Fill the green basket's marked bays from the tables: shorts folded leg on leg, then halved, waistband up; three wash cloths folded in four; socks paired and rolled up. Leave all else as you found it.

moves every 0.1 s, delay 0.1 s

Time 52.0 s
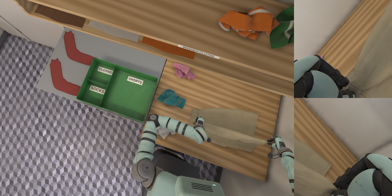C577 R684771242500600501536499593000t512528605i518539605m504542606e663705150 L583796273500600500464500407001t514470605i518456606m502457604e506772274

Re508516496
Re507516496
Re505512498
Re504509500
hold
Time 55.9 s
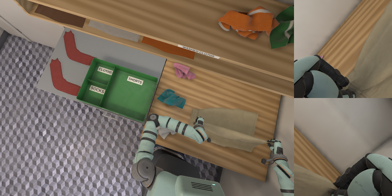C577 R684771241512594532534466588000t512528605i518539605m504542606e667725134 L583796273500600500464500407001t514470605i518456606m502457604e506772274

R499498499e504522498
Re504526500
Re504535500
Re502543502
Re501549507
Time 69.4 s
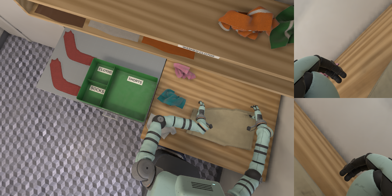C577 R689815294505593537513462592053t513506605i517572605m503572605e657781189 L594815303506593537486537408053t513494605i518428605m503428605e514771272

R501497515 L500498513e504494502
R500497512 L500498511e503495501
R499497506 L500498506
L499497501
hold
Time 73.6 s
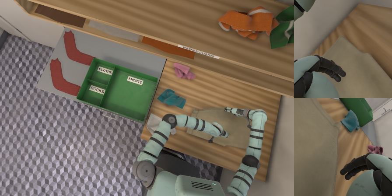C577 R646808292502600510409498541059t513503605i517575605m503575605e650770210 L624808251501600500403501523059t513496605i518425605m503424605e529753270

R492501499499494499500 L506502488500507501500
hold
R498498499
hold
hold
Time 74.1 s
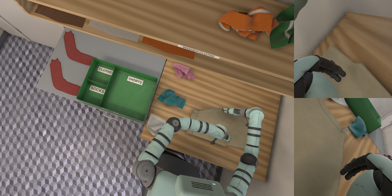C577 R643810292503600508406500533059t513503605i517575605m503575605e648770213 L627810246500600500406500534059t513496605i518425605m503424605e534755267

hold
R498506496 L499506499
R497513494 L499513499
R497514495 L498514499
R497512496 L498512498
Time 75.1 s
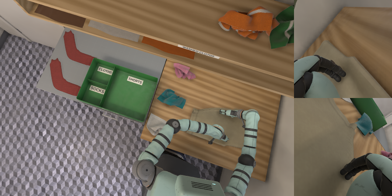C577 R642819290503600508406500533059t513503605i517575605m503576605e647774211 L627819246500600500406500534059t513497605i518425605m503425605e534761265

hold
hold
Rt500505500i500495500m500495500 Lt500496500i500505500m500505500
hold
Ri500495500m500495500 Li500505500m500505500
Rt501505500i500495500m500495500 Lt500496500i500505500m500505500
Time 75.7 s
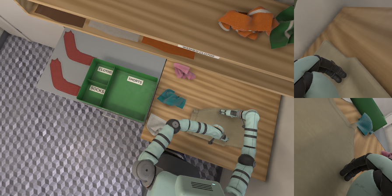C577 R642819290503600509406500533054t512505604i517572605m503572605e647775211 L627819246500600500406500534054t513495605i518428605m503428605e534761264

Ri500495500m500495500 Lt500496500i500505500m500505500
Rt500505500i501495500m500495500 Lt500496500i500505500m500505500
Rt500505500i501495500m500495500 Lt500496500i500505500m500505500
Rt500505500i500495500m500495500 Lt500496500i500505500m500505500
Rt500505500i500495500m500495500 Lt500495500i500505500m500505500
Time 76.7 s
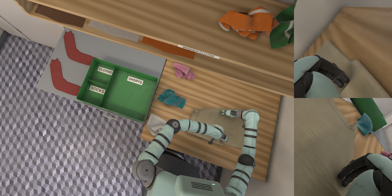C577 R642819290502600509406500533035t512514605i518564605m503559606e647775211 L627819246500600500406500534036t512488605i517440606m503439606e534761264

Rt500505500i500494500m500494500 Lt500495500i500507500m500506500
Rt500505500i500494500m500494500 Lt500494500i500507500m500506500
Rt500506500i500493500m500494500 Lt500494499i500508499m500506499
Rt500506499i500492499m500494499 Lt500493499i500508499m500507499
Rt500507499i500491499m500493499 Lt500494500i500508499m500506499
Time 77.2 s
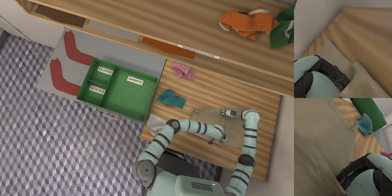C577 R642819290502600509406499533024t512518605i518559606m503550606e647775211 L627819246500600500406500534023t512483605i518448606m503446606e534761264

Ri500492499m500494499 Li500507499m500505500
Rt500505500i500494500m500494500 Lt501494500i500507499m500505500
Rt500505500i500494500m500494500 Lt501492500i500507499m500505500
Rt500506500i500494500m500493499 Lt501491499i500507498m500506499
Rt501502500i500493500m500498499 Lt500497499i500507498m500507499
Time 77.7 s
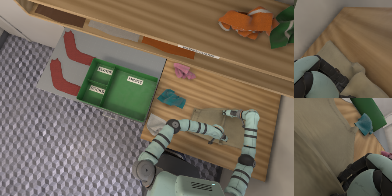C577 R642819290503600509406500533012t512522605i518549606m503543607e647775211 L627819246500600500406500534012t512479605i518456606m503453606e534761264

Ri500492499 Li500502499m500507499
Ri500491498 Lm500507499
Rt501511498i499493498m501495498 Lt501487498i499505499m501504498
Rt502522493i498487494m501492496 Lt503475493i498511495m501506496
Rt503533487i497481490m501488494 Lt504465486i497518490m501510493
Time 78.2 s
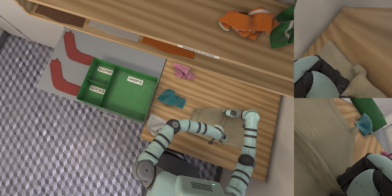C577 R642819290503600509406500533007t512523605i518543606m503541606e647775211 L627819246500600500406500534007t512478605i518460605m503458606e535761264

Rt504534485i497480489m501488494 Lt504464484i496519489m501512493
Li495518490
Rm501488493 Lm498511494
Rt504533485i497480490
Ri497480489m501487493 Lt505465484i497519489m500512494
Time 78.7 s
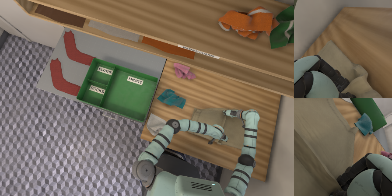C577 R642819290503600509406500533002t513525605i518541605m503540606e647775211 L627819246500600500406500534003t512475605i518461604m504459605e534761264

hold
Rt504535484i497480489
R499496499 L499497500t505464484
R499491499 L498491500
R499487500 L498487500m501512493e500490503
R499483499 L498484499i497520488
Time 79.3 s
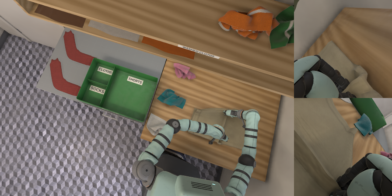C577 R642817290503600508406500533002t513525605i518540605m504540606e647774210 L627817246500600500406500534002t512475605i518461604m503459606e534760265

R499482498 L498482498
R498482498 L499482498
R498482499 L499483499
R499483500 L498484500
R499484500 L498485499
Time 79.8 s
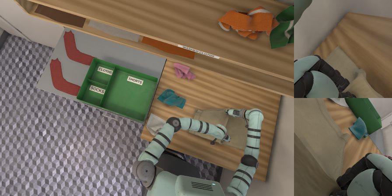C577 R642809290503600508406500533002t513525605i518540605m504540606e649771210 L627809246500600500406500534002t512475605i518461604m504459606e534754267

R498486499 L499486498
R498490498 L499490499
hold
hold
hold
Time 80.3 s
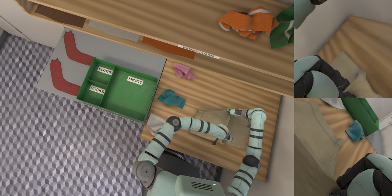C577 R642804290503600508406500533002t513525605i518540605m504540606e650769210 L627804246500600500406500534002t512475605i518461604m504459606e534751268

hold
R498489499 L498490499
R498480499 L498481498
R498476498 L497476498
R497475497 L497474498
R497474498 L498473498
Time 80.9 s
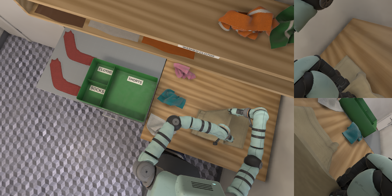C577 R642798290503600508406500533002t513525605i518540605m504540606e652766210 L627799246500600500406500534002t512475605i518461604m504459606e533747269

R498473498 L497473498
R498473498 L497473499
R498472498 L497473499
R497473498 L498473498
R497474498 L498474498
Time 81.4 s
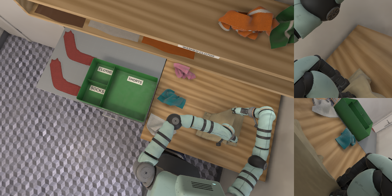C577 R642783289503600509406500533002t513525605i518540605m504540606e654759211 L626783245500600500406500534002t512475605i518461604m504459606e533739270

R498476498 L497476498
R498479499 L497479498
R498487499 L498487499
R498495499
hold
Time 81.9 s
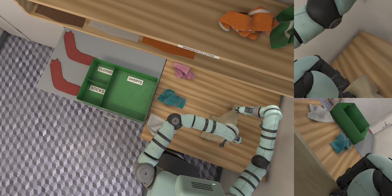C577 R641773288503600508406500533002t513525605i518540605m504540606e655753212 L625773245500600500406500534002t512475605i518461604m504459606e533733270

hold
hold
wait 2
R497488496 L497488497
R495478494 L495478494e499484499
R493473493 L493474493e496483500
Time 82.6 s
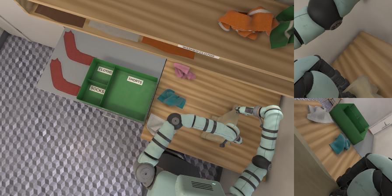C577 R641770288503600508406500533002t513525605i518540605m504540606e655752212 L625770244500600500406500534002t512475605i518461604m504459606e533732270

R492473492 L491473493
R490473492 L490472492
R490472492 L490472492
R488472491 L489473491
R487474490 L487474490
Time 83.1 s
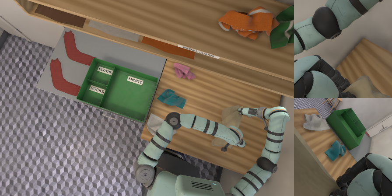C577 R636755284503600509406500533002t513525605i518540605m504540606e657745211 L621755240500600500406500534002t512475605i518461604m504459606e530722270

R486474490 L485475490
R484475489 L484475490
R482476489 L483476489
R481477490 L481476489
R480478489 L479478490
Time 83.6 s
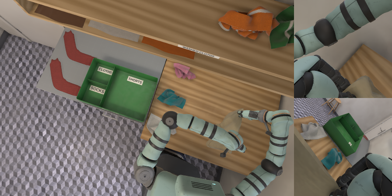C577 R629744279503600509406500533002t513525605i518540605m504540606e658738210 L614744236500600500406500534002t512475605i518461604m504459606e525713270

R479479489 L478480490
R478481490 L478481489
R478483490 L479483490
R479485490 L479484490
R481486491 L480486491
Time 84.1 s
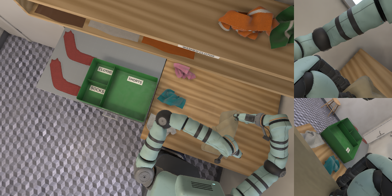C577 R617733273503600509406500533002t513525605i518540605m504540606e658732210 L602733230500600500406500534002t512475605i518461604m504459606e517705270

R488491494 L487492494
hold
hold
hold
R498498499 L499498499
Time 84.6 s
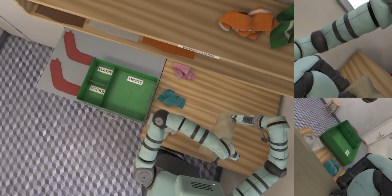C577 R613730272503600508406500533002t513525605i518540605m504540606e657730210 L598730228500600500406500534002t512475605i518461604m504459606e513702270

hold
L498497498
R498498499 L498497499
R498498499
L498498499
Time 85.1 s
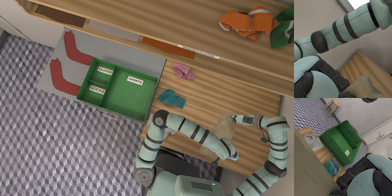C577 R613730271503600508406500533002t513525605i518540605m504540606e657730210 L597730228500600500406500534002t512475605i518461604m504459606e513702270

hold
hold
hold
B494504500
B481511500
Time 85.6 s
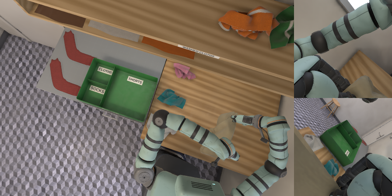C577 R613730271502600508406500533002t513525605i518540605m504540606e657730210 L597730228500600500406500534002t512475605i518461604m504459606e513702270

B469517500
B464520500
B466519500
B477513500
B491506500
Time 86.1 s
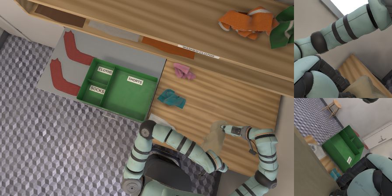C577 R596729257503600509406500533002t513525605i518540605m504540606e644729199 L580729214501600501406501534002t512475605i518461604m504459606e499701259

B500506500
L508502506 B502512500
B501520499
B500529500
B499537500
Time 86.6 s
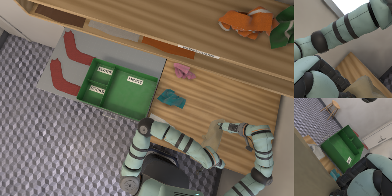C577 R593731262502600508406499533002t513525605i518540605m504540606e637730200 L577731219499600499406499534002t512475605i518461604m504459606e492702260

B499543500
B500549500
B501554500
B501558500
B500563500
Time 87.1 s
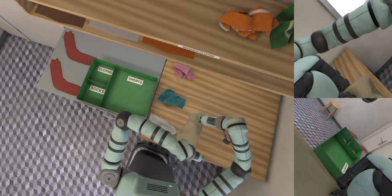C577 R567730272502600508406499533002t513525605i518540605m504540606e613730209 L551730228500600500406500534002t512475605i518461604m504459606e469702269

B500566500
B500568500
B500569500
B500569500
B500568500
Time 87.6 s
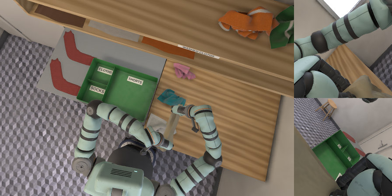C577 R535730284503600509406500533002t513525605i518540605m504540606e579730223 L519730241500600500406500534002t512475605i518461604m504459606e435702283

B500567500
B500564500
B500560500
B500556500
B500551500
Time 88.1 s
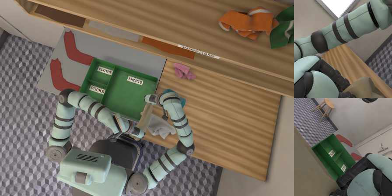C577 R498730299503600508406500533002t513525605i518540605m504540606e546730236 L482730256500600500406500534002t512475605i518461604m504459606e401702297

B500544500
B500538500
B500531500
B500524500
B500516500
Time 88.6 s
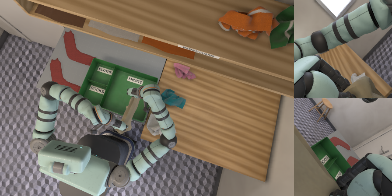C577 R477730308503600508406500533002t513525605i518540605m504540606e524730245 L462730264500600500406500534002t512475605i518461604m504459606e379702306

B500508500
B504504500
B516507500
B530514500
B538518500
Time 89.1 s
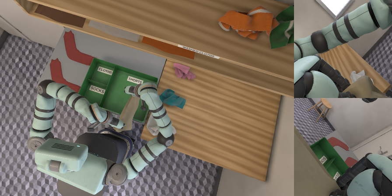C577 R475729311502600510406499533002t513525605i518540605m504540606e519730250 L460729268500600501406500534002t512475605i518461604m504459606e375702311

B539519500
B533516500
B520510500
hold
hold
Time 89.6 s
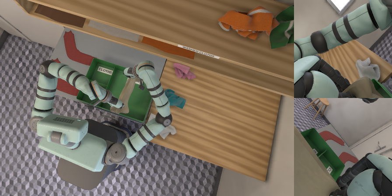C577 R473731334503600507406500533002t513525605i518540605m504540606e518730270 L457730291500600499406501534002t512475605i518461604m504459606e373702330

hold
hold
hold
hold
hold
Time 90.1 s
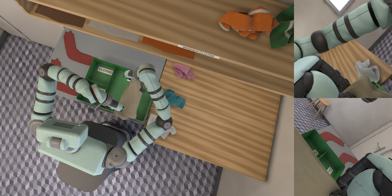C577 R474730331503600508406500533002t513525605i518540605m504540606e518730270 L458730288500600500406500534002t512475605i518461604m504459606e374702330

hold
hold
hold
hold
hold
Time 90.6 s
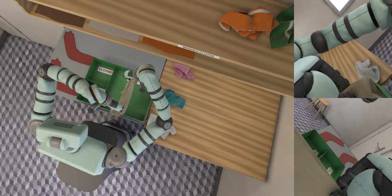C577 R474730331503600509406500533002t513525605i518540605m504540606e518730270 L458730288500600500406500534002t512475605i518461604m504459606e374702330

hold
hold
hold
hold
hold
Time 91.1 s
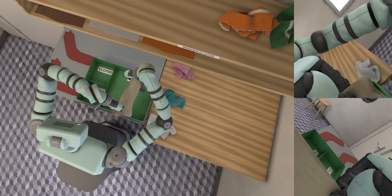C577 R474730331503600509406500533002t513525605i518540605m504540606e518730270 L458730288500600500406500534002t512475605i518461604m504459606e374702330

hold
hold
hold
hold
hold
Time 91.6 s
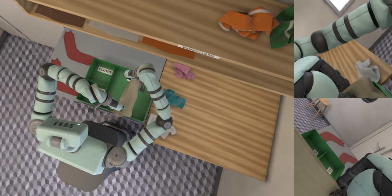C577 R474730331503600508406500533002t513525605i518540605m504540606e518730270 L458730288500600500406500534002t512475605i518461604m504459606e374702330

hold
hold
hold
hold
hold
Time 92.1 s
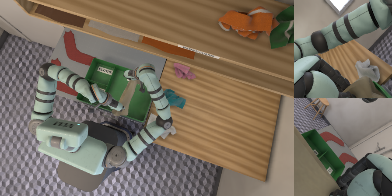C577 R474730331503600508406500533002t513525605i518540605m504540606e518730270 L458730288500600500406500534002t512475605i518461604m504459606e374702330

hold
hold
hold
hold
hold
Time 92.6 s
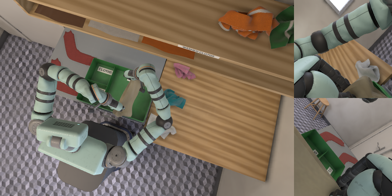C577 R474730331503600508406500533002t513525605i518540605m504540606e518730270 L458730288500600500406500534002t512475605i518461604m504459606e374702330

hold
hold
hold
hold
hold
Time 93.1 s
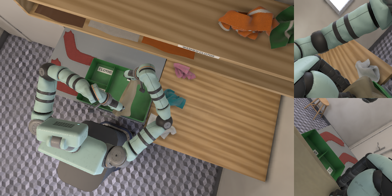C577 R474730331503600508406500533002t513525605i518540605m504540606e518730270 L458730288500600500406500534002t512475605i518461604m504459606e374702330

hold
hold
hold
hold
hold
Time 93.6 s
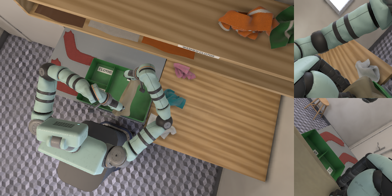C577 R474730331503600508406500533002t513525605i518540605m504540606e518730270 L458730288500600500406500534002t512475605i518461604m504459606e374702330

hold
hold
hold
hold
hold
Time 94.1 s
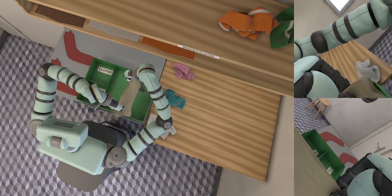C577 R474730331503600508406500533002t513525605i518540605m504540606e518730270 L458730288500600500406500534002t512475605i518461604m504459606e374702330

hold
R497499500 L497499500
R489501507501500499500 L490501507
R481504515503500499500 L481504515
R477505519504500499500 L476506519
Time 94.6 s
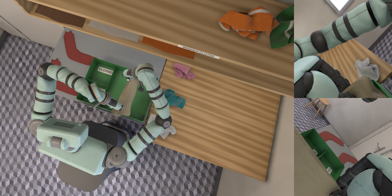C577 R471731334503599510406500533002t513525605i518540605m504540606e517730271 L456731290500600500406500534002t512475605i518461604m504459606e372703331

R476505519503500498500 L476505520
R477505518504501498500 L477505518
R477505517504501499500 L477505517
R477505515504500499500 L476505516
R476504514504500498500 L475505514
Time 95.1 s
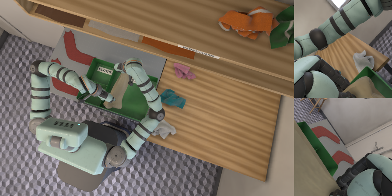C577 R459735345506599516406500534002t513525605i518540605m504540606e509732280 L443735301500600500406501534002t512475605i518461604m504459606e358709337

R474504512503500499500 L474504512
R473504511502500500500 L473503511
R472503511 L472502511
R471502511 L471502512
R470501511 L470502512
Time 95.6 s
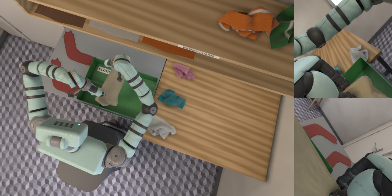C577 R444738353507598519406500534002t513525605i518540605m504540606e499733288 L428738309501600500406501534002t512475605i518461604m504459606e341714339

R469501512 L469502511
R470501512 L470501511
R471501511 L471501511
R474502509 L474501510
R476502508 L476502509
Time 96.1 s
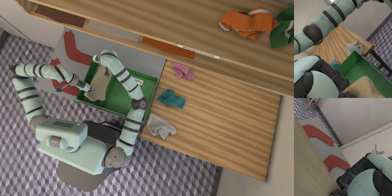C577 R427740360507598519406500534002t513525605i518540605m504540606e485731294 L411740316501600500406501534002t512475605i518461604m504459606e323718335

R480502507 L480503508
R484503506 L484503506
R489504503 L489503503
R494505501501500500500 L494505501
R501509499 L501510498
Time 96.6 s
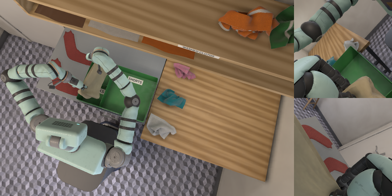C577 R417743364507598519406500534002t513525605i518540605m504540606e475731297 L402743321501600500406501534002t512475605i518461604m504459606e312721330

R506514496 L506514496
R510517495 L509516495
R511518494 L511518494
R511516493 L511516494
R512514494e509517497 L511515494
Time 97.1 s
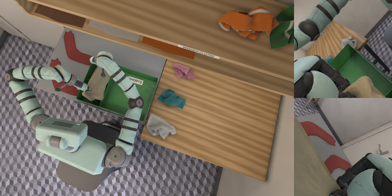C577 R421752363507598520406500534002t513525605i518540605m504540606e480738296 L406752319500600500406500534002t512475605i518461604m504459606e314724332

R512514494 L512514494
R513514494 L513513494
R514512494 L514512493
R515511493 L514512493
R515511493 L514511493
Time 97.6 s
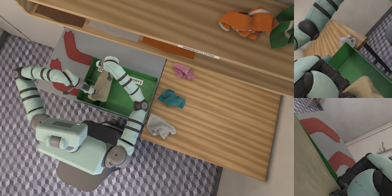C577 R427760360507598520406500534002t513525605i518540605m504540606e487746294 L412760317500600500406500534002t512475605i518461604m504459606e320729336

R515511493 L515510493
R515510493 L515509493
R515509494 L515509493
R516508494 L515508493
R514507494 L514507494
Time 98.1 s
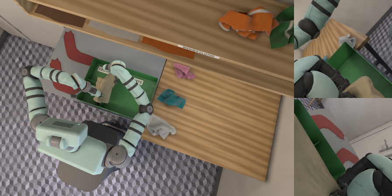C577 R436767357507598520406500534002t513525605i518540605m504540606e494752289 L421767313500600500406500534002t512475605i518461604m504459606e329733340

R509504495 L509504496
hold
hold
hold
hold
